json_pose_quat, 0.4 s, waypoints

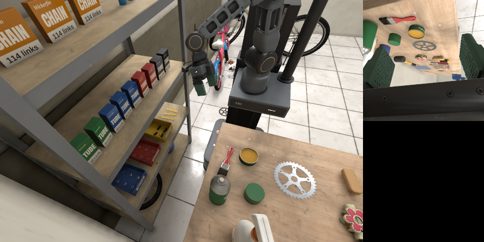R 350 -183 1096, 27 39 -88, -96 19 -21, 94. Camera 928 -29 1577, -58 -30 -76, -38 92 -7
{"arm": {"position": [0.350, -0.183, 1.096], "rotation": [0.235, -0.633, 0.735, 0.061], "gripper": 0.094}}

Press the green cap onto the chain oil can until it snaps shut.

{"arm": {"position": [0.440, -0.137, 1.044], "rotation": [0.119, -0.841, 0.528, -0.014]}}
